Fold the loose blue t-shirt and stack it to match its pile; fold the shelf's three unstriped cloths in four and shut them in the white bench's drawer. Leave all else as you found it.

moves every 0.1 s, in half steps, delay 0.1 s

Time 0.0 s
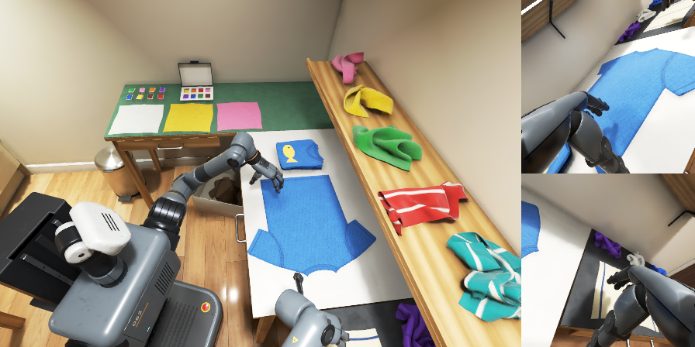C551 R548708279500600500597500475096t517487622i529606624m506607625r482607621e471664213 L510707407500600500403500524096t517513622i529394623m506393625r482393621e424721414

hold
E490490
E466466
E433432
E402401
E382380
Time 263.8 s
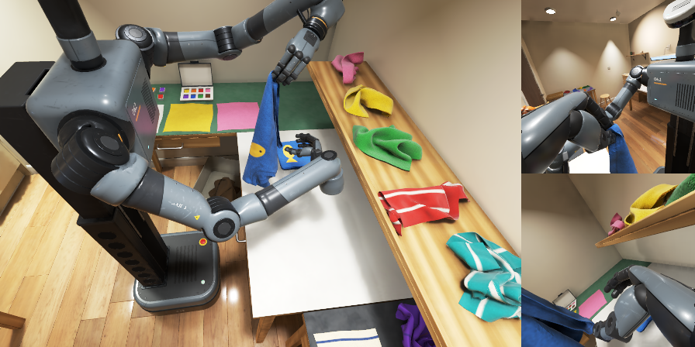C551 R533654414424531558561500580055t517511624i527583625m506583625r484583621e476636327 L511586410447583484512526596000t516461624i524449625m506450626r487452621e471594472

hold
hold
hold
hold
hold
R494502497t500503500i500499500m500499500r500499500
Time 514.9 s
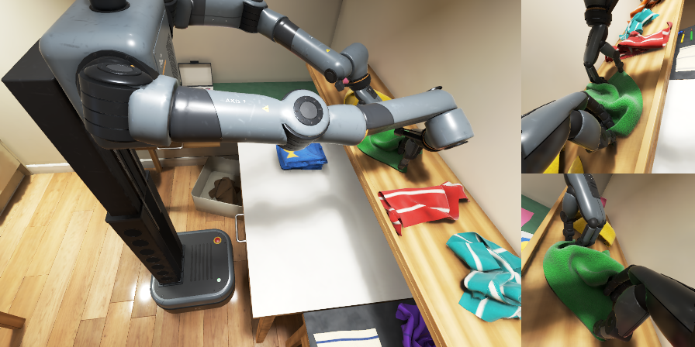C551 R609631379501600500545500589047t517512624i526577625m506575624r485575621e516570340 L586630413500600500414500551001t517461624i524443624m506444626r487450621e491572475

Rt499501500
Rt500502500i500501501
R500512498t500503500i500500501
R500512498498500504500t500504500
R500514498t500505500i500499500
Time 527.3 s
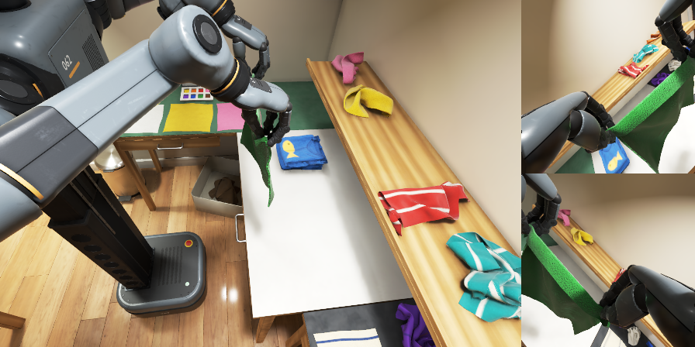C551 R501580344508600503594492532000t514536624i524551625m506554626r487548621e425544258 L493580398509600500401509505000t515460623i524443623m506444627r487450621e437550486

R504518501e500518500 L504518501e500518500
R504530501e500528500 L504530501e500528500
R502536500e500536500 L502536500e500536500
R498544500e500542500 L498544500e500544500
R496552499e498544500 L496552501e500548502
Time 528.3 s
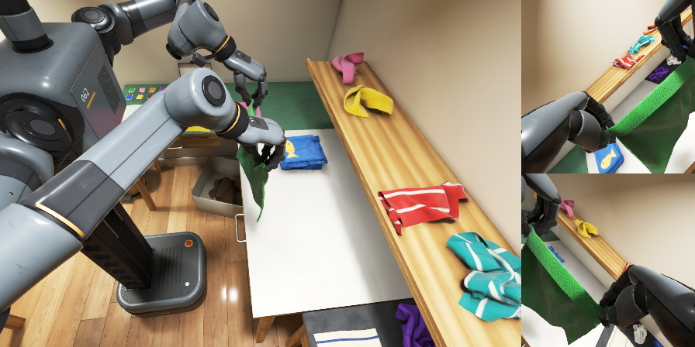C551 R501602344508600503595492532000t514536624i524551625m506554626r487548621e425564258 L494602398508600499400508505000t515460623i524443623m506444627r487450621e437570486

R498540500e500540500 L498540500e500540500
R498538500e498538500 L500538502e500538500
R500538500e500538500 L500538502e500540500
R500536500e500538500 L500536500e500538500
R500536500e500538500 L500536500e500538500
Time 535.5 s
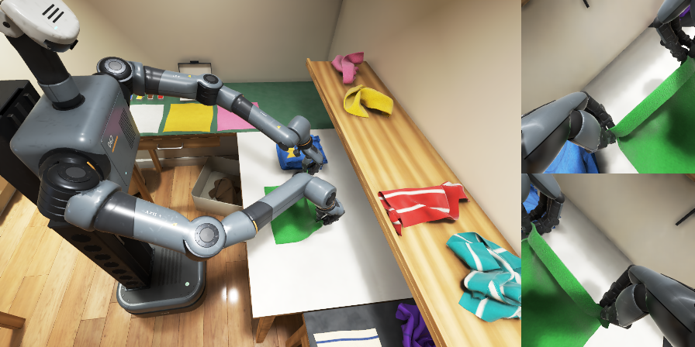C551 R560696365484599497593516532000t514536624i524551625m506554626r487548621e468636312 L553696418483599498402484506000t515461624i524444623m506444626r487450621e454627455

R474500497501500492500 L472500498501500492500
R470498496501500492500 L468500496501500492500
R468500496503500490500 L466502498501498492500
R468504496503500490500 L466504498501498490500
R466506496501498490500 L464506495501500490500
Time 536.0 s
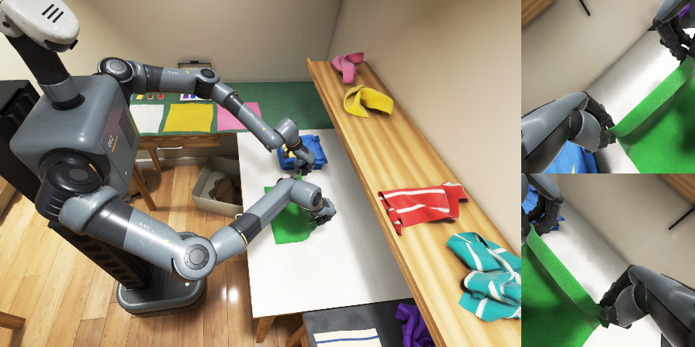C551 R552696364493600499594507532000t514536624i524551625m506554626r487548621e462640300 L545696417493600499400493505000t515460623i524443623m506444626r487450621e448629467

R464504495501498490500e475508458 L462504495501500490500e479502536
R462504495501498490500 L460504495501498490500
R462508495501498490500 L460508495501498492500
R464514495501500492500 L462514495501500492500
R466518496501500494500 L462518495501500494500
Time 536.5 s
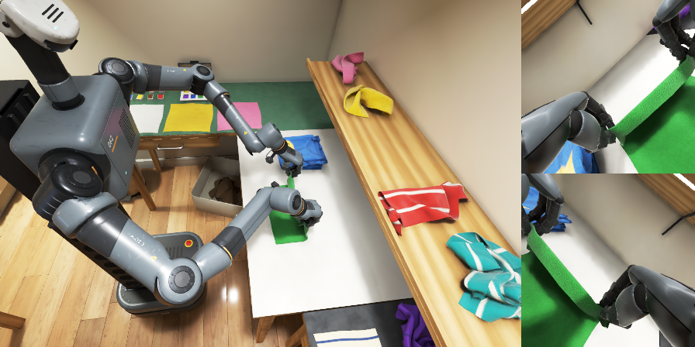C551 R543698363502600500594498533000t514536624i524551625m506554626r487548621e455644290 L535698415502600501400502504000t515460623i524443623m506444627r487450621e442631475

R466522496501498494500 L464524497501498494500
R468526496503498494500 L464526495501498494500
R470530494503498494500 L466528496501500494500
R474530497501498496500 L470528496501500496500
R478528497500498502500 L476530497500498502500
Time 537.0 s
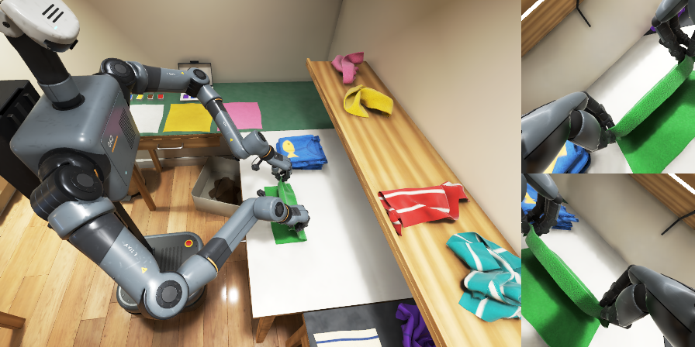C551 R534706361507600501593492535000t514536624i524551625m506554626r487548621e448649285 L525705414508600502400507503000t515460623i524443623m506444627r487450621e436637479

R484528498499498508500 L480530497499498508500
R488530498499500510500 L484530500499500510500e500500498
R488528500499500510500 L486528500499500510500
R488526498497498510500 L488526498497498510500
R490526499497498508500 L488526498497498510500
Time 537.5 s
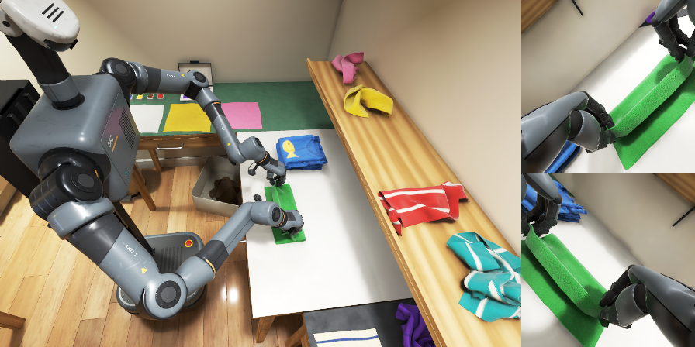C551 R530714361499600500593501536000t514536624i524551625m506554626r487548621e447650286 L521713414499600500400499501000t515460623i524443623m506444627r487450621e436639478

R494522499499498508500 L492524499499500508500
R496520499 L494520499499500506500
R498512500499500504500 L496510499
R498504500500500502500
hold
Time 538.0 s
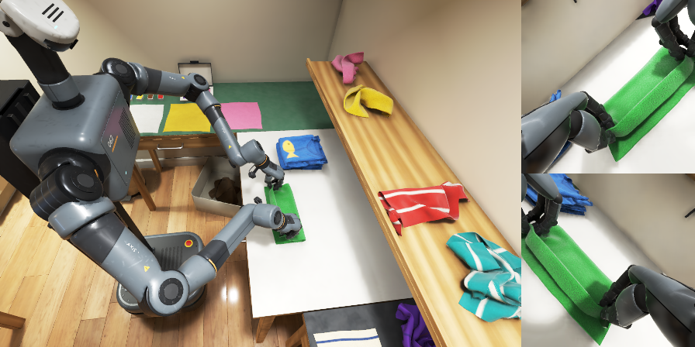C551 R529718361495600499593505537000t514536624i524551625m506554626r487548621e448651288 L519718413495600499400495501000t515460623i524443623m506444627r487450621e436640477

L500500502
hold
hold
hold
L500500502
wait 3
R504502501 L506502501
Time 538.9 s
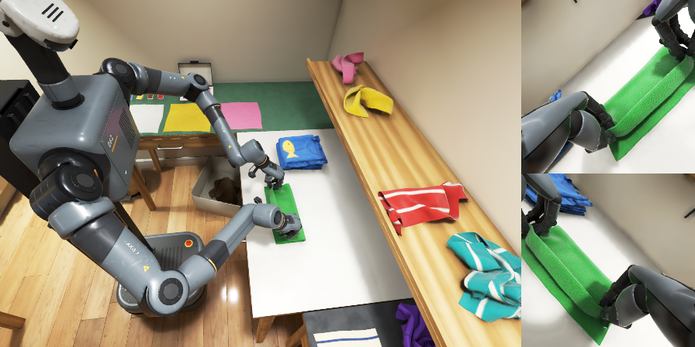C551 R529718361495600499593505537000t514536624i524551625m506554626r487548621e448651287 L519718414495600499400495501000t515460623i524443623m506444627r487450621e436640477

R508502501 L510502501
R510502501 L512502502
R510502499 L512502502
hold
R502500500
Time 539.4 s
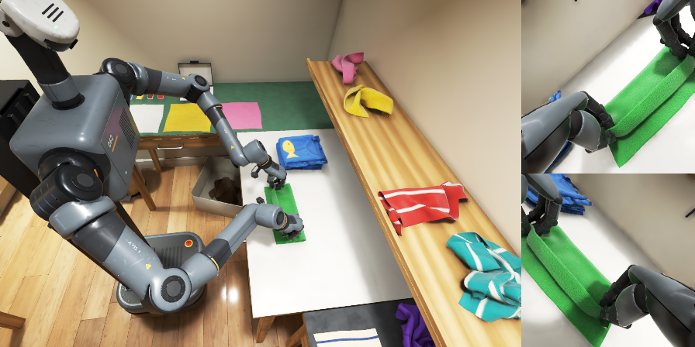C551 R531718361495600499593505537000t514536624i524551625m506554626r487548621e449651289 L522718414495600499400495501000t515460623i524443623m506444627r487450621e437641475

hold
hold
R498500500t508539480i498476488 L498500502t507463480i499517493m500516492
R496500499t506527488i499487494m500493495r499507501 L494500501t505475488i499509496m500508495r499494501
R494500497t503502498i501507500m500509498r499516501 L494498499t502501498i501494500m500492498r499489501
R494498497t502484500i502520500m500522500r498528502 L494498499t501520500i502483501m500482499r498478501
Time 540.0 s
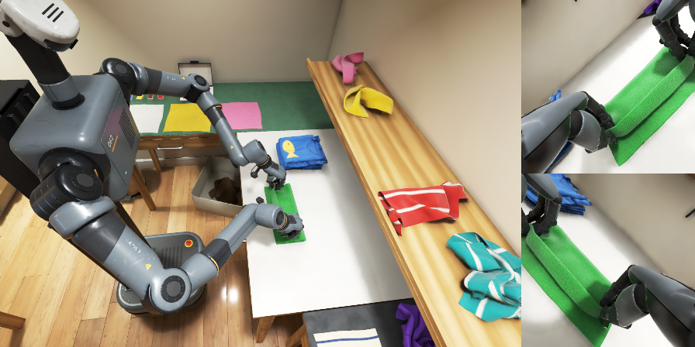C551 R531718361495600499593505537001t514537623i524553625m506557625r487554622e448651289 L521718414495600499400495501002t516460623i525442623m506442626r487445621e436641476

R494498497t502480500i502523499m500519499r498519500 L494498499t501523500i502482501m500486498r498483500
R494498499t501480501i502520499m500514500r499508498 L494498499t501521501i501485501m500487499r499490499
R494498499t501492500i501508499m500504499r500504498 L496498501t500508500i500495500m500495499r499494499
R496498499 L496498501
R496498499t500501500m500499500 L494496501i500501500
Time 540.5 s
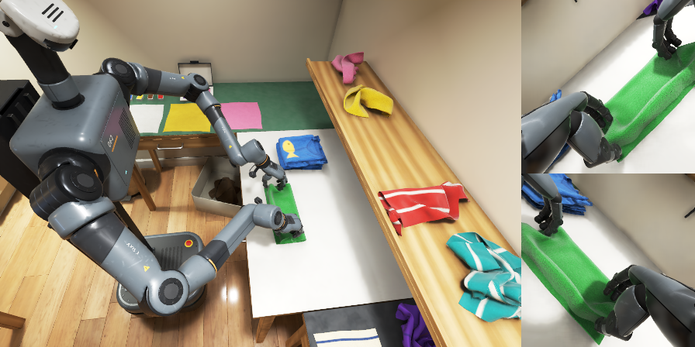C551 R529718360495600499593505537041t517517624i526576624m506576625r485574621e448651287 L520718414495600499400495501041t517482623i526424624m506425624r485426621e436641477

R494496499 L494496499t500499500
R494494497e501492492 L496496499
R496492498 L496492501
R496486499 L496486501
R496480499 L496480499
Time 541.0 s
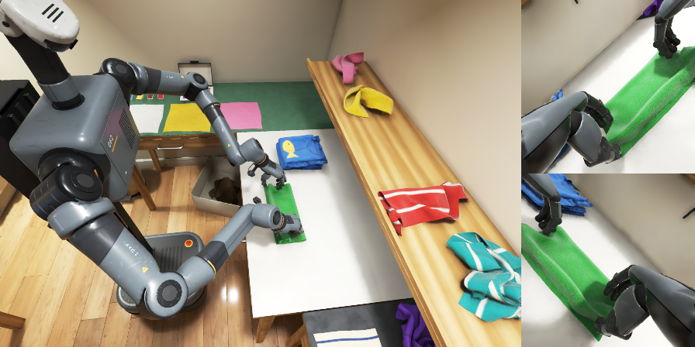C551 R528716360495600499593505537040t517518624i526576624m506575625r485575621e448649286 L518716414495600499400495501040t517482623i526425624m506425624r485425621e435640478

R496476498 L496474501e503482508
R496470498 L496470501e503478510
R496466499 L496468499
R498468498 L496470499
R498480500 L498480500
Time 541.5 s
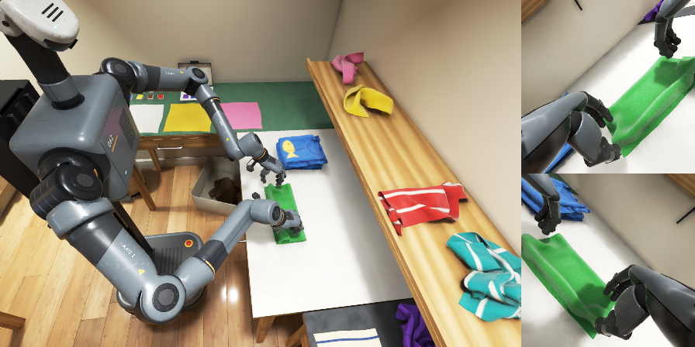C551 R527708359495600499593505537040t517518624i526576624m506575625r485575621e448646283 L517708414495600499400495501040t517482623i526425624m506425624r485425621e435635481

hold
hold
hold
R495504505500500498500 L499504494
R491510511500502498500 L498510488500500498500
R488514513500502498500 L498514484500502498500
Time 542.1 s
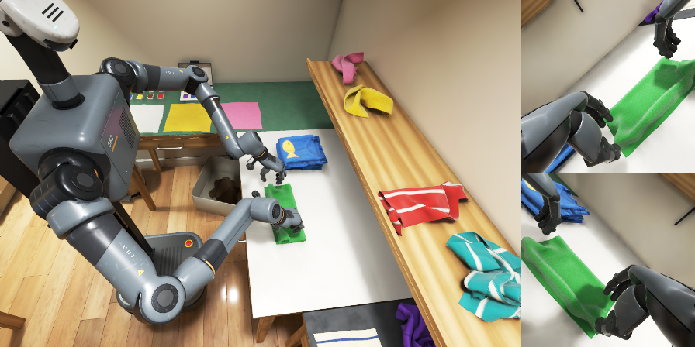C551 R526707360496600499593504537040t517518624i526576624m506575625r485575621e447647283 L517707413495600499400495501040t517482623i526425624m506425624r485425621e435636480

R490518515501502496500 L500516484501502496500
R492520517501502496500 L500518484501502496500
R492520515501502496500 L498522484501502496500
R494520513501504496500 L500522486501502496500
R497522510 L501522490501502496500
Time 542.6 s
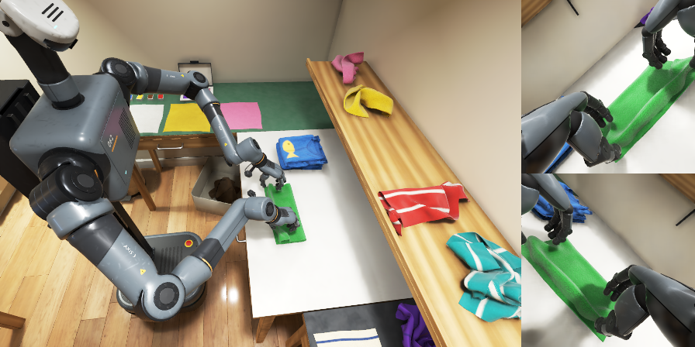C551 R524713364499600500594501534040t517518624i526576624m506575625r485575621e446652286 L517713409498600500400498503040t517482623i526425624m506425624r485425621e436640477

R503522508500502498500 L505520493
R507522507500500498500 L508522497
R511520505 L512520498
R515518506 L514518500
R516514504 L516516500
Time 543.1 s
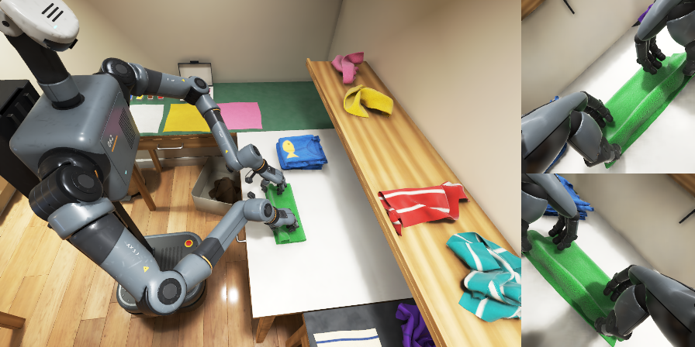C551 R526719366500600500594500533040t517518624i526575624m506575625r485575621e446654290 L519718408500600500400500504040t517482623i526425624m506425624r485425621e437643473

R514512502 L514512502
L508506501e507496495
R502502500
hold
hold
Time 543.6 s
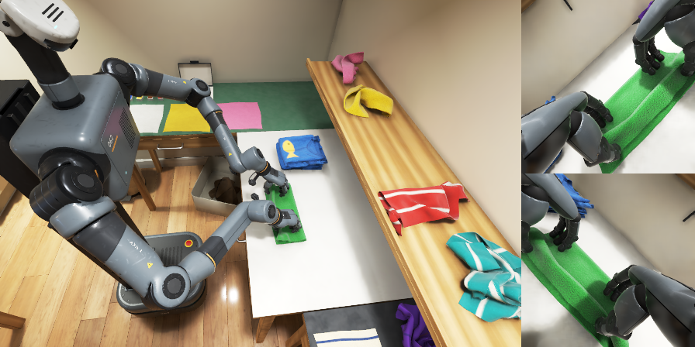C551 R528721367500600500594500533040t517518624i526576624m506575625r485575621e447655292 L522721408500600500400500504040t517482623i526425624m506425624r485425621e438643472

hold
R498500500 L500502498500502500500
R498502500
hold
R500504500
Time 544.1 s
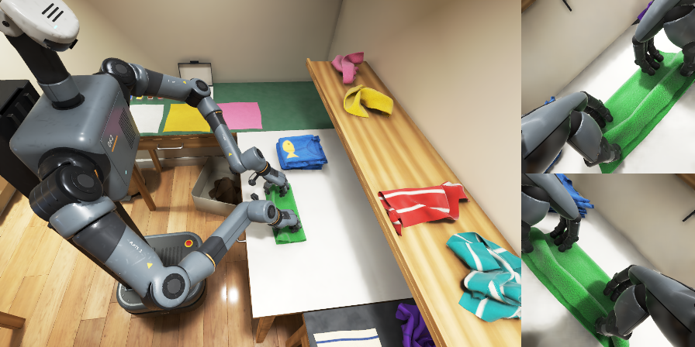C551 R528721367500600500594500533040t517518624i526575624m506575625r485575621e447655292 L522721408500600500400500504040t517482623i526425624m506425624r485425621e438643472

R500504500 L498502500
R500504500
L500502500
R498502500 L500502500
R498502500
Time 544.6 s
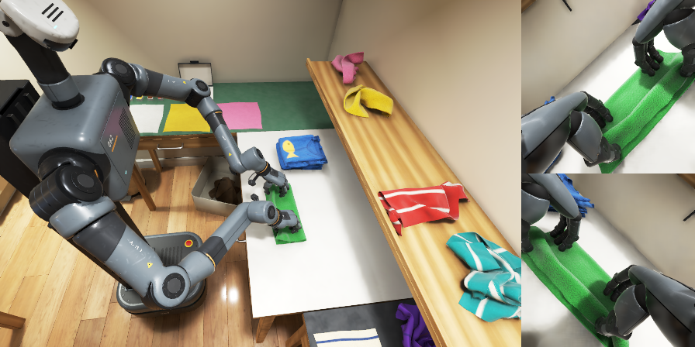C551 R528722367500600500594500533040t517518624i526575624m506575625r485575621e447655292 L522721408500600500400500504040t517481623i526425624m506425624r485425621e438643472

R500502500 Lm500500501
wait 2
Rt500499500i500501501m500502500r500501500 Lt500502500i500499500m500498500r500498500
Rt500492500i501506501m500508500r499507500 Lt500508500i501492500m500492500r499493500
R502502500t500485499i501512500m500516499r499512500 L502502500t500516500i501485500m500484500r499487500
Rt500483499i501514499m500517499r499511500 Lt500514500i502484500m500483500
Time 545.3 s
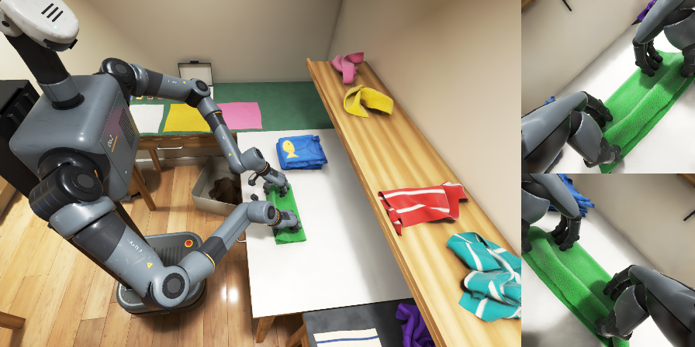C551 R528722367500600500594500533052t517512624i527581625m506582625r484581621e447656292 L522721408500600500400500504054t517488623i527418625m506418625r484419621e438644472

R502502502t500491500i501512499m500513499 L504502499t500507500i501487499m500487499
R502502502t500499500i501508499m500507499 Lt500501500m500492499
R504502501i500504500 L502502500t500499500i500497500
R504502501i500501500m500501500 L502502500t500499500m500499500
Ri500499501m500499501 L504502501i500502501m500501501
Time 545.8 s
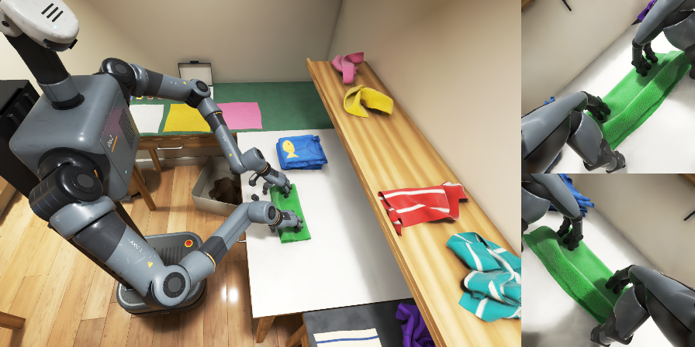C551 R529722367500600500594500533072t517505623i528593624m506595623r484588621e447656293 L522722407500600500400500504073t517495623i528406624m506405624r484412621e438644471

R502504500i500498500m500497501 Li500503501m500503501
Ri500497501m500496501 L504502501i500503500m500503501
R502502500i500497500m500496500 L502504500500500500500i500504500m500503500
Ri500497500m500496500 Lm500503500
Ri500497500m500496500 Li500503500m500503500
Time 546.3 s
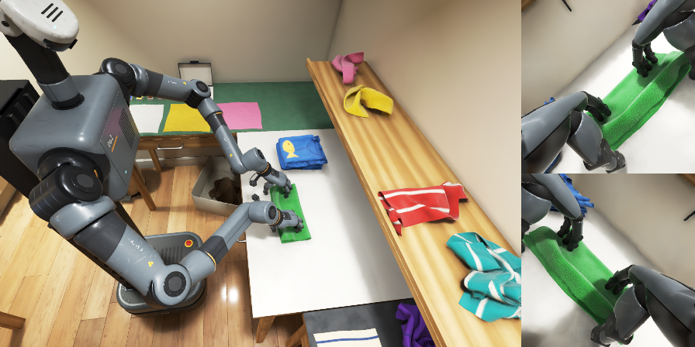C551 R529723367501600500594500533068t517505623i527589624m506590624r484588621e447656293 L523722407500600500400500504069t517495623i528410625m506409624r484412621e438644471

Rm500496501 Li500503500m500503501
Li500503500m500503501
Ri500498501m500497501 Li500503500m500503500
Ri500498500 L500502500m500503500
R500496500i500498500 L500496500
R500494500500500502500 L498494500
R500494500
Ri500501500 L500498500i500499500
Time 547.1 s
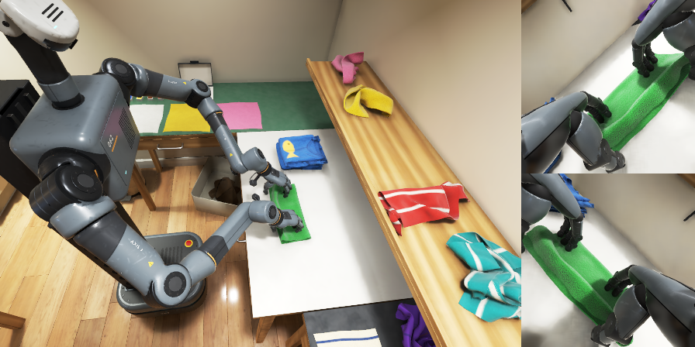C551 R529722367500600500594500533065t517505623i527587625m506587625r484588621e447655293 L523721407500600500400500504065t517495623i527413625m506413625r484412621e438643471

Rm500501499
R500500500 Lm500499500
hold
Rt500502500m500499500 Lt500499500i500501500m500501500r500501500
Rt500506500i500495500m500495500r500495500 Lt500494500i499506500m500505500r500505500
Rt500507500 L502500502
Rt500506500m500495500r500495500 Lt500495500i499505500m500505500r500505500
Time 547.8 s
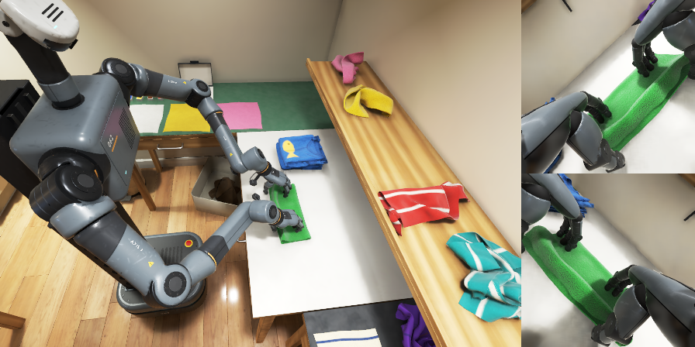C551 R529722367500600500594500533060t517508623i527585625m506585624r484586621e447655293 L523721407500600500400500504060t517492623i527416625m506415625r484415621e438643471

R500500498t500505500i500495500m500495500r500495500 L502498502t500495500i500505500m500505500r500505500
Rt500504500i500495500m500495500r500495500 Lt500496500i500505500m500505500r500505500
R502498498t500504500i500495500m500495500r500495500 L502500500t500496500i500505500m500505500r500505500
Rt500504500i500495500m500495500r500495500 L502500500t500496500i500505500m500506500r500505500
R502500498t500504500i500495500m500495500r500495500 L502500502t500496500i500505500m500506500r500505500
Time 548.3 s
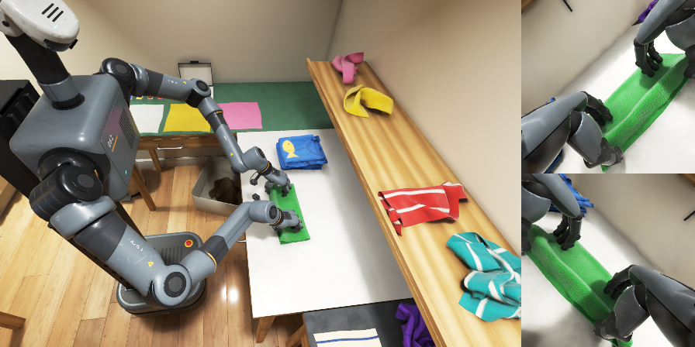C551 R530721367500600500594500533046t517515623i526578625m506577624r485578621e448655292 L524721408500600500400500504046t517485623i526423625m506423625r485422621e439643471

R500500498t500504500i500495500m500495500r500495500 Lt500496500i500505500m500506500r500505500
Rt500503500i500495500m500495500r500495500 L502500502t500496500i500505500m500506500r500505500
R500500498t500503500i499495500m500495500r500495500 Lt500496500i500505500m500506500r500505500
Rt500503500i499495500m500495500r500495500 Lt500496500i500505500m500506500r500505500
R502500498t500504500i499494500m500495500r500495500 L502498502t500496500i500505500m500506500r500505500
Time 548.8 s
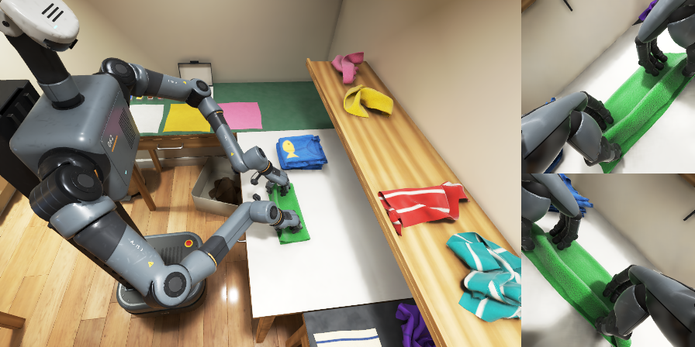C551 R530721367500600500594500533033t517520623i526571625m506570624r485570621e447655292 L524721408500600500400500504032t517480624i526431625m506432625r485430621e439643471

Ri499494500m500495500r500495500 Lt500496500i500505500m500506500r500505500
Rt500504500i499494500m500495500r500495500 L502500502t500496500i500505500m500506500r500505500
R500498498t500504500i499494500m500495500r500495500 Lt500495500i500505500m500506499r500505500
Rt499504500i499494500m500495500r500495500 L502500500t500495500i500505500m500506499r500505500
Rt499504500i499494499m500495500r500495500 Lt500495500i500505500m500506500r500505500
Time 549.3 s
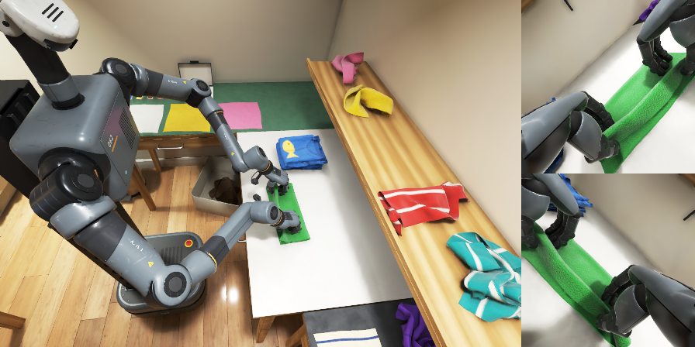C551 R530721366500600500594500533020t517525623i525562625m506562625r486563621e448655292 L524721409500600500400500504018t517474624i525438625m506441625r486437621e439643471

Rt500504500i499494499m500495500r500495500 Lt500495500i500505500m500505500r500505500
Rt500504500i499494500m500495500r500495500 Lt500495500i499505500m500505500r500505500
Rt500505500m500495500r500495500 Lt500495500i499506500m500505500r500505500
Rt500505500i500495500m500495500r500494500 Lt500495500i499506500m500505500r500505500
Rt500505500i499494499m500495500r500494500 Lt500494500i499506500m500505500r500505500
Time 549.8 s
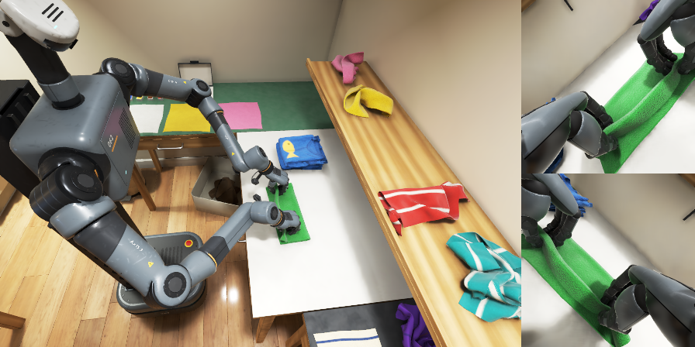C551 R530721366500600500594500533007t517531623i524554625m506555625r487555621e448655292 L525721409500600500400500504005t517468624i524445625m506448625r487445621e439643471

Rt500505500i499494499m500495500r501494500 Lt500493499i499507498r500505500
Rt500506500m500494500r500495500 Lt500495499i500504499m500503499r501506500
Rt500504499i500497499m500497499 Lt502478493i499512496m500508496
Rt502520494i499489496m500494497 Lt504464485i498519491m500512493
Rt504534486i498481491m500490494 Lt506457478i498525487m500514491
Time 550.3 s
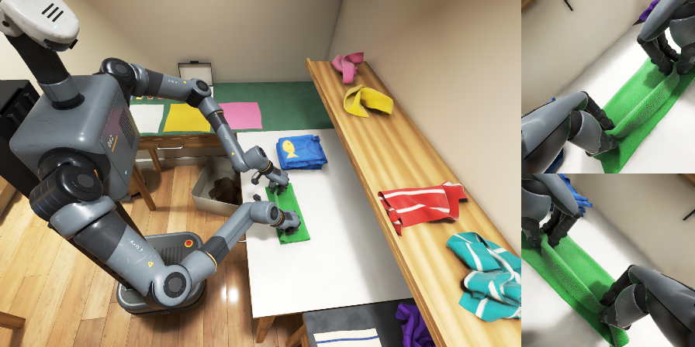C551 R530721366500600500594500533002t516531625i524551625m506550626r487548621e448655292 L525721409500600500400500504001t517467625i524449625m506450626r487452621e439643471

Rt506543479i498476488m500487493 Lm500514492
R500500500t506541479 Lt505459479
hold
R502498500500500502500t506540479i498476487m500486492 L500498502500498502500
R502492500498498504500 L502490502501498504500
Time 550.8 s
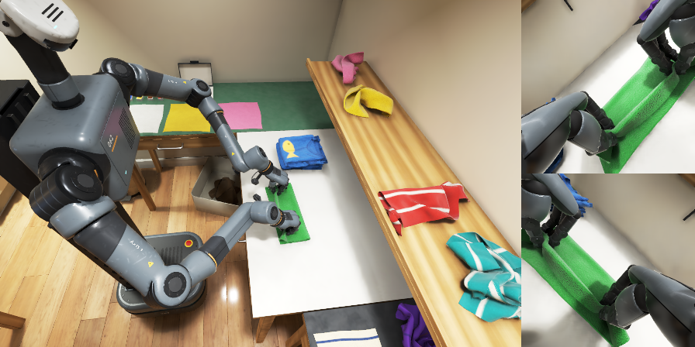C551 R530721366500600500594500533000t517535624i524550625m506550626r487548621e448655292 L525721409500600500400500504000t517465624i524449625m506450626r487453621e439643471

R504484501497500508500 L504484501501500508500
R506478501497500510500 L506480501501500510500
R506476501496500512500 L506476503500500512500
R508474501496500512500 L506474503500500512500
R508472499494500513500 L506472501502500512500
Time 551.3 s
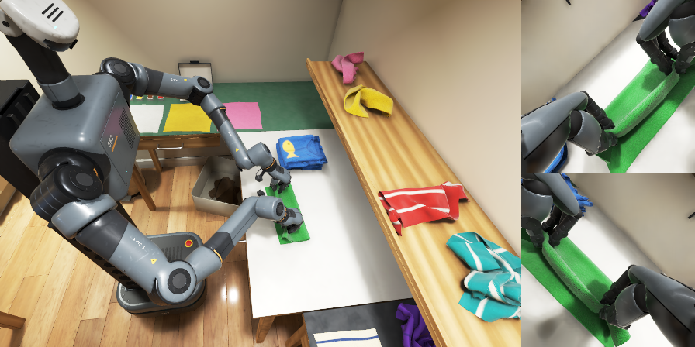C551 R531716367491600497594509533000t517535624i524551625m506550625r487548621e452650294 L525716409491600500400491504000t517465624i524449625m506450626r487453621e442638470

R506474499494498513500 L506474503502500514500
R506476501496500512500 L506476501500500512500
R506480501497500510500 L504480501501500510500
R504484501497500508500 L502484502501500508500e511482495
L502492502
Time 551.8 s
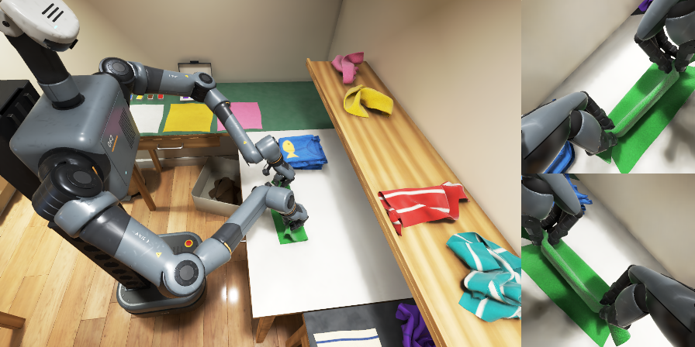C551 R533710367481598493592520533000t517535624i524550625m506550625r487548621e457646297 L526709409480598501402480504000t517465624i524449625m506450626r487453621e446633468

hold
hold
hold
hold
R506500499498498502500 L504500501500500502500
R514502500498496504500 L510502499499498504500
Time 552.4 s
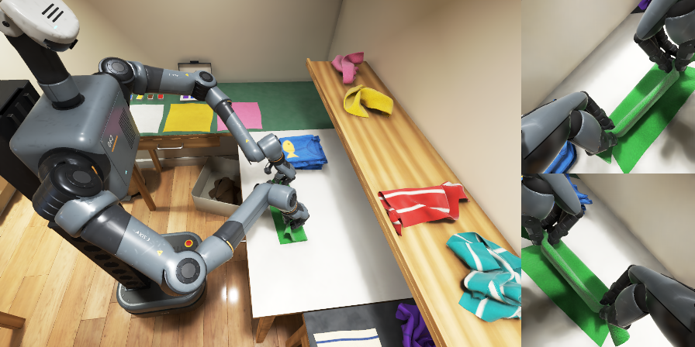C551 R533709367479598492592522533000t517535624i524550625m506550625r487548621e458646298 L527709409479598501402479503000t517465624i524449625m506450626r487453621e446633468

R520502503497496506500 L516502500499496506500
R524504503497496508500 L518502502501496508500
R526502503497496508500 L520502503501496508500
R522502503497496506500 L518502500499496508500
R520502503497496506500 L514502498499498506500
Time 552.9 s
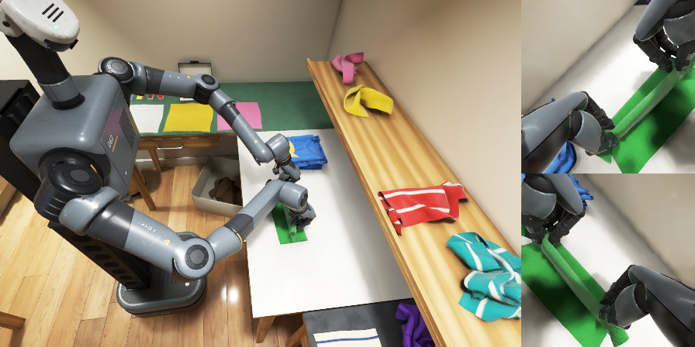C551 R539710367474596489589528536000t517535624i524550625m506550625r487548621e462644305 L532710409471596500404471500000t517465624i524449625m506450626r487453621e449632461

R516502502 L512500500499498504500
R508500501498498502500
hold
R500498500500500500500
hold
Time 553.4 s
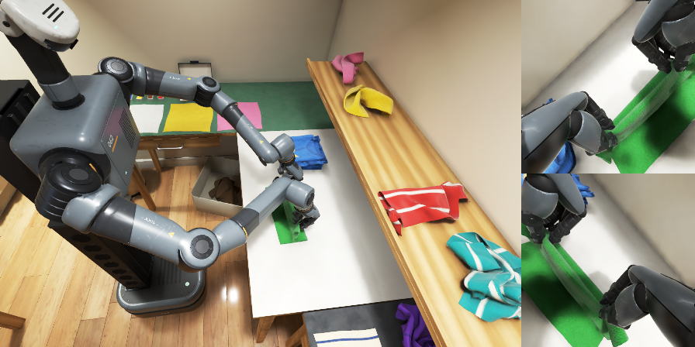C551 R541710368472595488588531537000t517535624i524550625m506550625r487548621e464643309 L533710409470595499405470499000t517465624i524449625m506450626r487453621e450632459

Rt505539480
R498500500t504529487i499485493m500494496r499506501 Lt504470487i499515493m500506495r499494501
Rt501506497i501506500m500511500r499514501 L498500500t501494496i501495499m500488500r499486501
R496498499t500486500i502520501m500520500r498523501 L496498499t500514500i502479500m500481500r498477501
Rt500481500i502523499m500519500r498521499 L496498499502500502500t500519500i502479500m500477500r498477500
R496498501t500478500i502521498m500516499 L496498499t500520501i502478499m500482499r499486499
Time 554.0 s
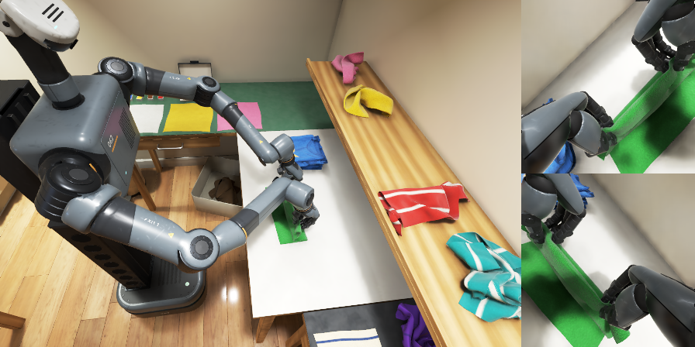C551 R541710368472595488588531537014t517532623i525562626m506563625r486565622e463643308 L533710409469595499405469499015t517469623i525438625m506437625r486436622e450632459

R496498501502502500500t500490500i501510499m500509499r499507499 Lt500509500i501491499m500491499r499493499
R496496499t500498500i500502500 L498498500t500502500i500498500m500498500
R496496499 L496496499t500499500m500501500
R496494499501500496500t500502500 L496492499501500496500
R496490499503500492500e495496479 L494490499499500492500
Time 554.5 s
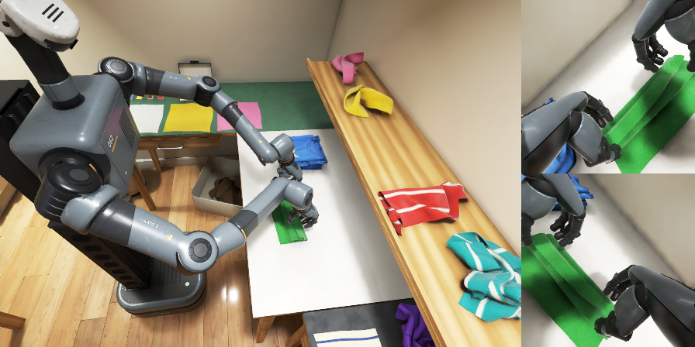C551 R540709368472595489588530536041t517518624i526575625m506576624r485575621e463643306 L532709409469595500405469499041t517482624i526425625m506425625r485425621e450632460

R494486497503500492500 L494488501499500492500
R494482497503500492500 L494482501501500492500
R495478495503500492500 L496478503501500490500
R494474497505500493500 L494476501499500492500
R497472496503500490500 L494474503499500492500
